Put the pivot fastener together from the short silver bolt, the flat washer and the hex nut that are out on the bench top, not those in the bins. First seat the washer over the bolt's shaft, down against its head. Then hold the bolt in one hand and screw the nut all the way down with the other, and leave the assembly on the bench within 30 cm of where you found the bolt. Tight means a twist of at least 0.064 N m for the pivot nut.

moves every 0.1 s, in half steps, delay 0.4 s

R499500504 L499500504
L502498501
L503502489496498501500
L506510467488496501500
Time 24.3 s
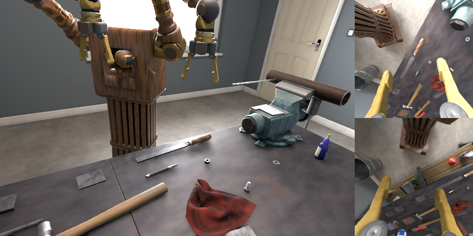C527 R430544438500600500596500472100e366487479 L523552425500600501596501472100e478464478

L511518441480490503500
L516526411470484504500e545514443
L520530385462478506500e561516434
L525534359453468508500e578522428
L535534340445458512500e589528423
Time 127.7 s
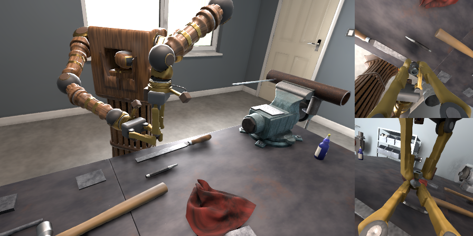C527 R491591387577498436436498423015e390574468 L490584389497600493492493401027e538495448

L501496504503342510500
L501496504503340510500e428488484
L501496504503340510500
L501498504503340512500
L501498504503342512500
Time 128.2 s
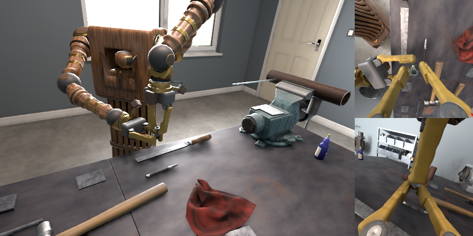C527 R491591387577498436436498423015e390574468 L490584389497600494584499445027e529487450

L501498504503342512500
L501498504505342511500
L501498504505342511500e422508479
L501498502504342509500
L501498502503342510500
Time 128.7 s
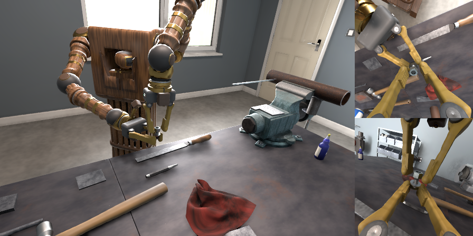C527 R491591387577498436436498423015e390574468 L490584389497600493587505548027e516480451

L501498504503350510500
L501496504502388508500
hold
hold
hold
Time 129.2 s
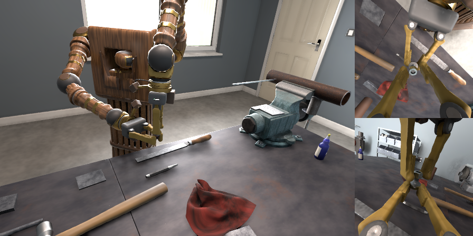C527 R491591387577498436436498423015e390574468 L490584389498600494488506599027e499477453

hold
hold
L501498502499506498488
L501498502499518498500e505526472
L501498502499558496500
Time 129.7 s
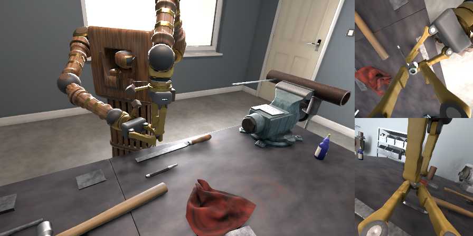C527 R491591387577498436436498423015e390574468 L490583389497600494461505592027e495477453

L503500503497600495500
L503498503496634491500
L503498503496650491500
L501498504495656489500e566538466
L503498503496658491500
L503498503496658491500
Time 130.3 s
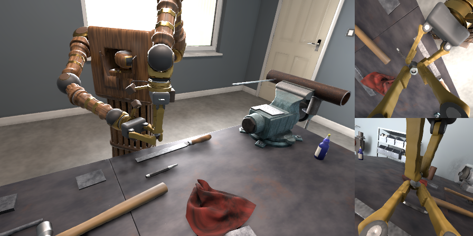C527 R491591387577498436436498423015e390574468 L490583389498600494484506599017e499477453

L503498503495660489500
L501498502495658489500
L501498504495658489500
L503498503497658488500e555558465
L503498503497658488500
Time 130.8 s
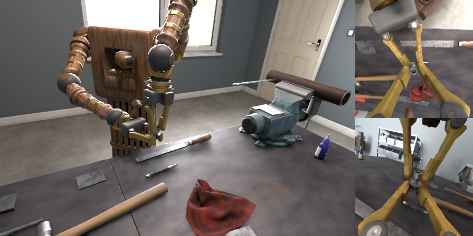C527 R491591387577498436436498423015e390574468 L490583389497600493577506563017e513479452

L503498503497658488500
L503500503497658490500
L503498503497658490500
L503500505496660491500e529560470
L505498505495660489500
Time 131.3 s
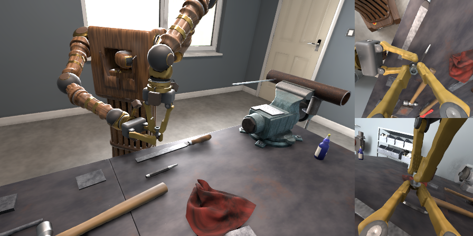C527 R491591387577498436436498423015e390574468 L490583389498600493592499462017e525485450

L505498505495658489500e522558472
L505498505495658489500
L503500503497658488500
L503500503497658488500
L503500503497658488500e501546473
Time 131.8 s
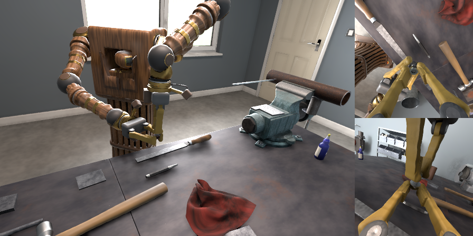C527 R491591387577498436436498423015e390574468 L490584389497600493499493400017e537494448

L503498505497660488500
L503498505497652490500
L503498505498612492500
hold
hold
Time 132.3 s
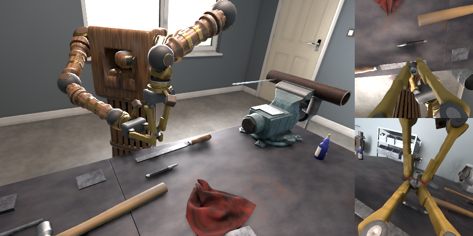C527 R491591387577498436436498423015e390574468 L490584389498600493411495454017e542501447

hold
hold
hold
L503500503500494500510
L503500503500480500500
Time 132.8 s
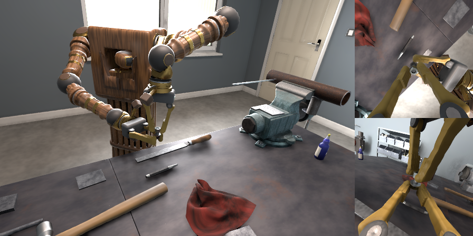C527 R491591387577498436436498423015e390574468 L490584389497600493401498511017e544503447

L501500504503440503500
L499498504504398507500e465496478
L500496506504366509500
L502498506504350509500
L502498506504344509500
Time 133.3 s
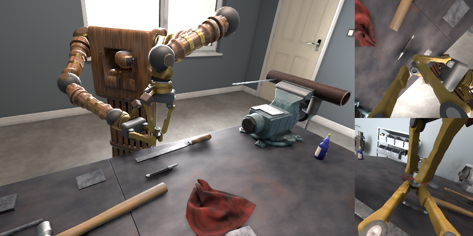C527 R491591387577498436436498423015e390574468 L490584389498600493400498507027e544503447

L501498504503340510500e454482483
L501498504503340512500
L503496503503340512500
L503498503505340511500
L501496504504340509500
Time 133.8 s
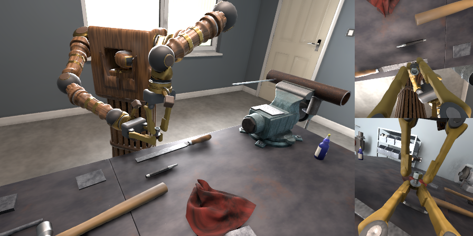C527 R491591387577498436436498423015e390574468 L490584389497600494433494426027e540498448

L501498504504340509500e439480481
L501496504504340509500
L501498504504342509500
L501498504504342509500
L501498504504342509500
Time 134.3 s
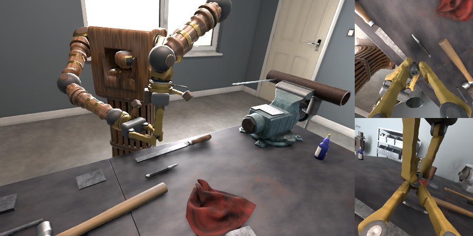C527 R491591387577498436436498423015e390574468 L490584389497600494524495403027e535492449

L501496504504340509500e427490482
L501496504503340510500
L501496502503340510500
L501498504504342509500
L501498504505342511500
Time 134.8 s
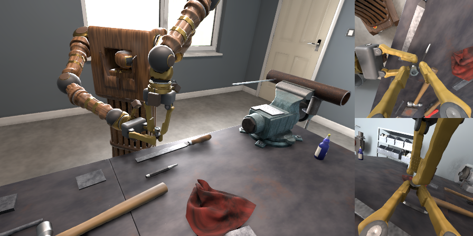C527 R491591387577498436436498423015e390574468 L490584389497600494599502486027e522483450

L501498504505342511500e425508480
L501498504504342509500
L501498504504342509500
L501498502504350509500
L501498502502390506500
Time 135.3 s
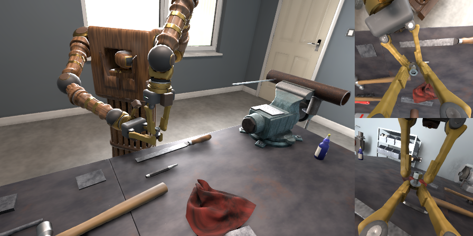C527 R491591387577498436436498423015e390574468 L490584389497600494567506574027e511479451

L501498502501436504500
hold
hold
hold
hold
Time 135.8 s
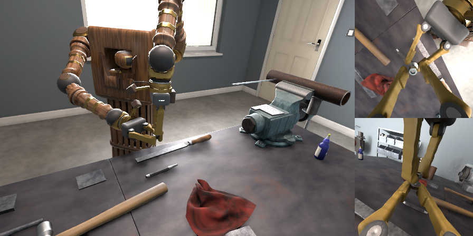C527 R491591387577498436436498423015e390574468 L490584389497600494468505594027e496477453

L503498503500506500489
L503498503499518498500e507524473
L503498503497558497500
L501498504496600493497
L501498504496634491500
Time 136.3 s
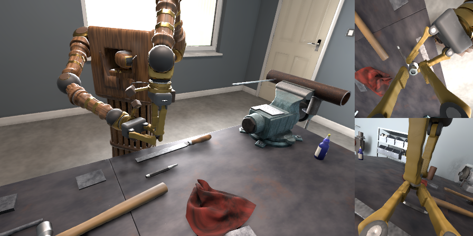C527 R491591387577498436436498423015e390574468 L490584389497600494461504592027e496477453

L501498504496650491500
L503498503496656491496e566540468
L503498503496658491508
L503496503496658491500
L503496503496658491500
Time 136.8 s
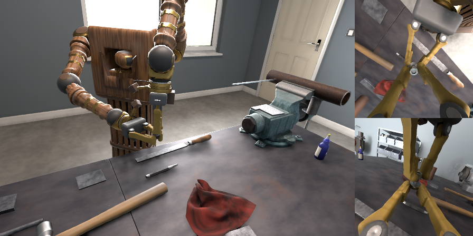C527 R491591387577497436436498423015e390574468 L490584389497600494513506599016e502477452

L503496503496660491500e560552468
L503498503496660491500
L503498503495658489500
L503498503495658489500e550560468
L503498503495658489500
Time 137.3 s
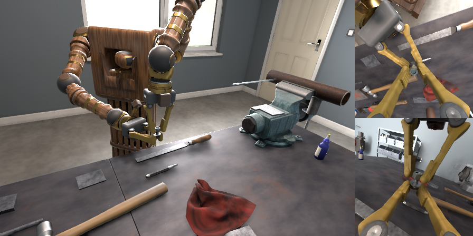C527 R491591387577498436436498423015e390574468 L490584389497600494593505535017e516481451

L503498503496658491500
L505498505496658491500
L505498505496658491500
L503498505495658489500e522556472
L503498503495658489500
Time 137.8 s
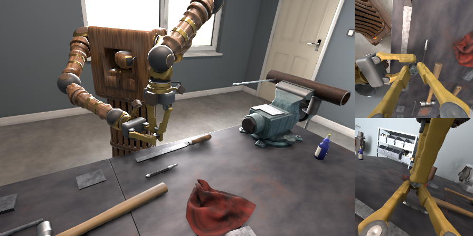C527 R491591387577498436436498423015e390574468 L490584389497600494575498434017e529487449

L503498503495658489500
L505498503496660491500
L505498503496660491500
L505498505495660489500e501544473
L503498503495658489500
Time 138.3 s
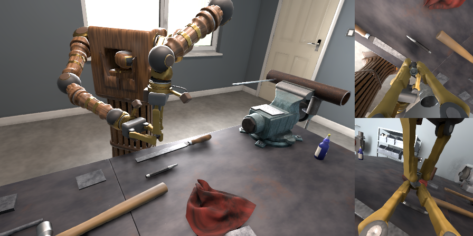C527 R491591387577498436436498423015e390574468 L490584389497600494478493403017e538495448

L503498505495650489500
L503498503498610492500
L503498505498564494500
L503498503499528498500
hold
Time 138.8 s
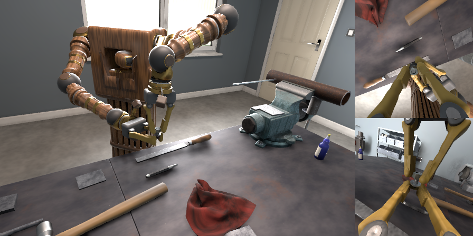C527 R491591387577498436436498423015e390574468 L490584389497600494404495474017e543502447

hold
hold
hold
L499498504500500500500
hold
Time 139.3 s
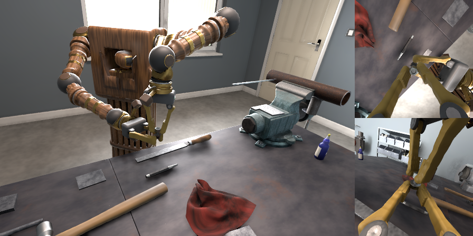C527 R491591387577498436436498423015e390573468 L490584389497600494401497513017e544504447

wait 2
L501498504500500500500
hold
L501498504
hold
L501498504500500500510
L503498505500496500500
L503498505500488500500
L505498505502456501500
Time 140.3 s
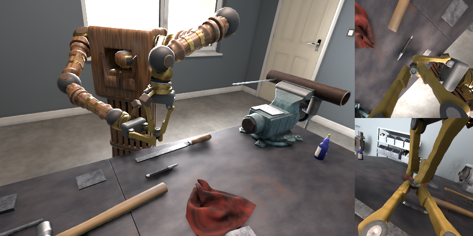C527 R491591387577498436436498423015e390574468 L490584389497600494401497514017e544504447

L503498505503412505500
L503496503504374507500e462488481
L501496504504354509500
L502496506504346509500
L503498505504342509500
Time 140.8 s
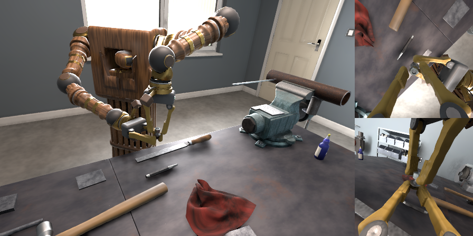C527 R491591387577498436436498423015e390574468 L490584389497600494400497507027e544504447

L502496506504340509500e452480482
L503496503506340509500
L503498503506340509500
L503498503504340509500
L501498504504340509500
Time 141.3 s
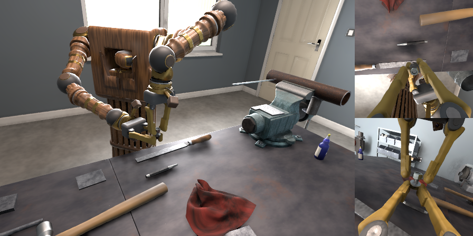C527 R491591387577498436436498423015e390574468 L490584389497600494434493425027e540498447

L501496504504340509500e438482483
L501496504504342509500
L501498504504342509500
L501498504504342509500
L501498504504340509500
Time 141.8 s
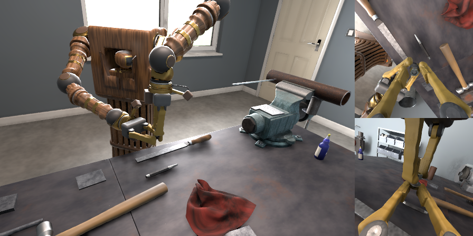C527 R491591387577498436436498423015e390574468 L490584389497600495536496407027e533491449

L501496502504340509500e427492480
L501496504506340509500
L501498504506342509500
L501498504506342509500
L501498502504342509500
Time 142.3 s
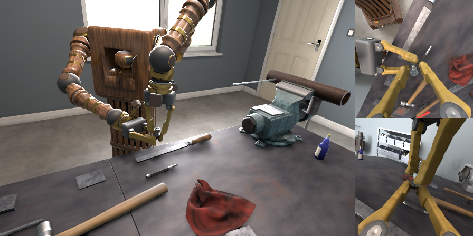C527 R491591387577498436436498423015e390574468 L490584389496600494599503488027e522483450

L501498504504342509500
L501498504504342509500e423516481
L501498504504342509500
L501498504504372507500
L501496502503418503500
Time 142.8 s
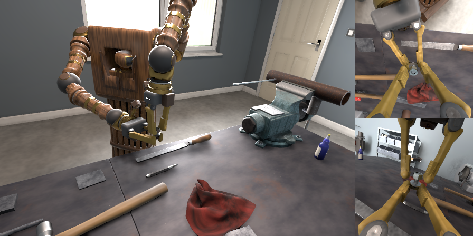C527 R491591387577498436436498423015e390574468 L490584389496600495548506588027e506478451

L501496502501460502500
hold
hold
hold
L501498504500502500489
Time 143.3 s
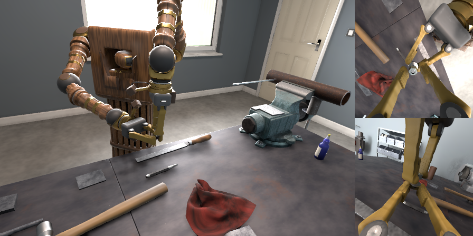C527 R491591387577498436436498423015e390574468 L490584389496600495467504594027e497477452

L501498504500506500500
L503498503499518498500
L503500503497558497497
L503498503497602495500
L503498503496634493500e558530468
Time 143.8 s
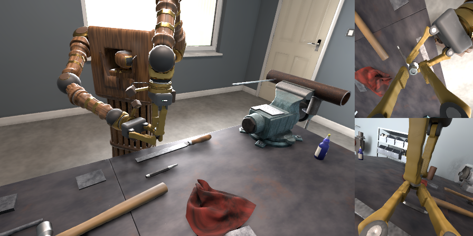C527 R491591387577498436436498423015e390574468 L490584389497600494461504592024e496477452

L503498503496650491496
L501498504494656491508
L503498503494658491500
L503498503494658491500
L503498503496658491500e562550467
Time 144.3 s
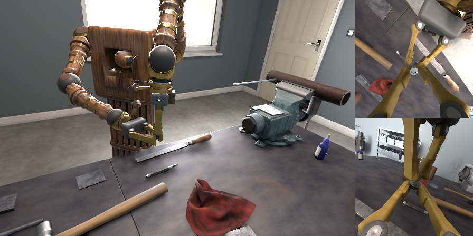C527 R491591387577498436436498423015e390574468 L490584389496600495513506599016e504478452

L503498503495658489500
L503498503495658489500
L503498503494658491500
L503498505494660491500e552560468
L503498505494660491500
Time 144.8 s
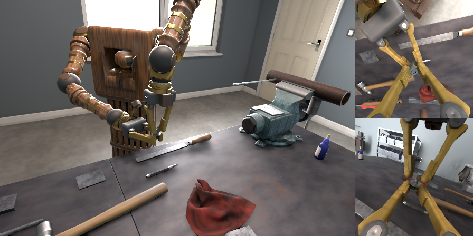C527 R491591387577498436436498423015e390574468 L490584389496600494589506545016e515480451

L503498505496658491500
L503500503495658489500
L503500503495658489500e527560468
L505500503496658491500
L505498505496658491500
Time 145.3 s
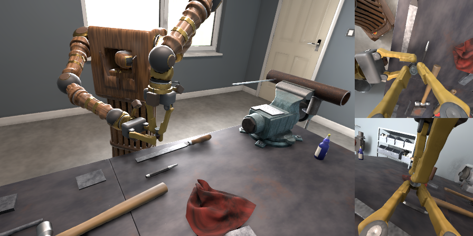C527 R491591387577498436436498423015e390574468 L490584389496600494575499434016e530488449

L505498505496658491500
L503498505494658491500
L503500505494660491500e506548474
L503500505496660491500
L503500505495660489500
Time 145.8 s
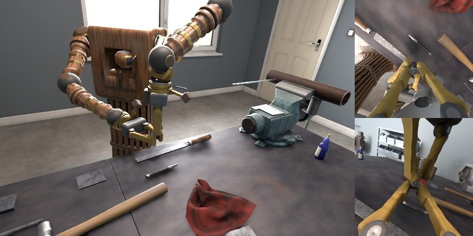C527 R491591387577498436436498423015e390574468 L490584389496600495488494401017e537495448

L503500503495650489500e493540473
L503498503496610493500
L503500505499564496500
hold
hold
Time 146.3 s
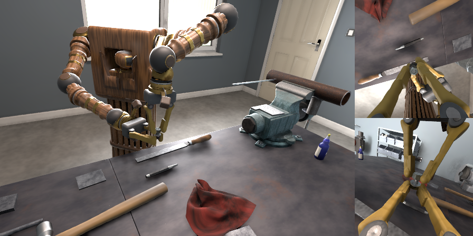C527 R491591387577498436436498423015e390574468 L490584389496600494403495474017e543502447

hold
hold
L501498504500500500500
hold
hold
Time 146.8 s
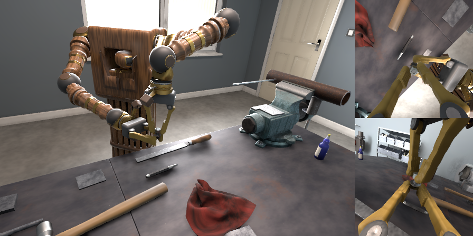C527 R491591387577498436436498423015e390574468 L490584389496600494401497513017e544505447

hold
L502500506500492500510
L503500505502478499500
L503500505503438503500
L501498504505398505500
L502498506506364509500e460488480
L501496504506350509500
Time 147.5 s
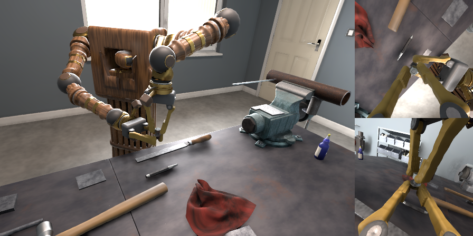C527 R491591387577498436436498423015e390574468 L490584389496600494401497513017e545505447

L502496506506344509500
L501498504506342509500e454482481
L501498504506340509500
L501498504506340509500
L501498504506340509500e448480483
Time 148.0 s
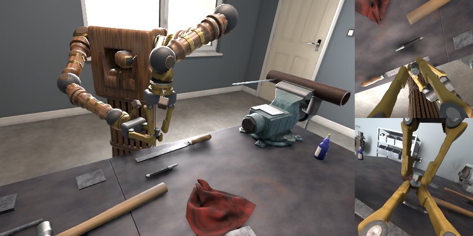C527 R491591387577498436436498423015e390574468 L490584389496600495413494451027e542501447

L501496504506340507500
L501496504506340507500
L501496504506340507500
L501496504506342509500e435482482
L502498506506342509500
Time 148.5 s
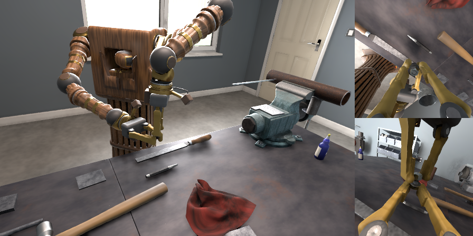C527 R491591387577498436436498423015e390574468 L490585389495600495502496400027e537494448

L503498503506342509500
L501498504506340509500e427490482
L501498504506340507500
L501496504506340507500
L501498504508342508500
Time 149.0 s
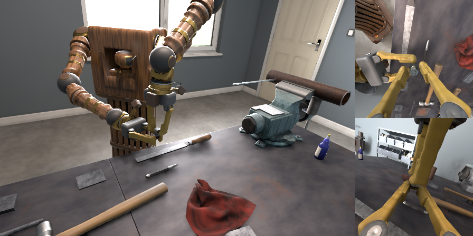C527 R491591387577498436436498423015e390574468 L490584389495600495589502455027e527486449

L501498504506342509500e424504479
L501498502506342509500
L501498504506342507500
L501498504506342507500
L501496502506350507500
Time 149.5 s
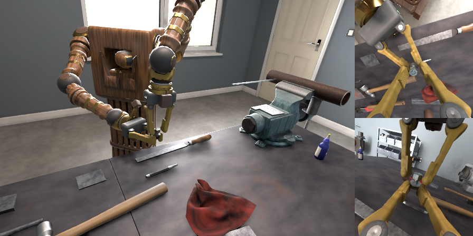C527 R491591387577498436436498423015e390574468 L490584389496600495575506566027e512479451

L501496502503388505500
L501496502
hold
hold
hold
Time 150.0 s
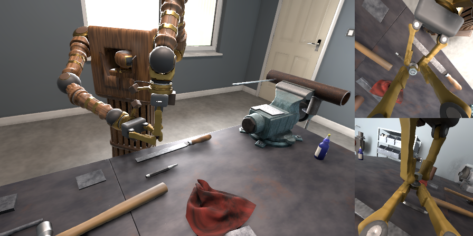C527 R491591387577498436436498423015e390574468 L490585389496600495488504599027e500477452

hold
L501498504500506500489
L501498504500518500500e509526473
L501498504498558499500
L503498503497602495500
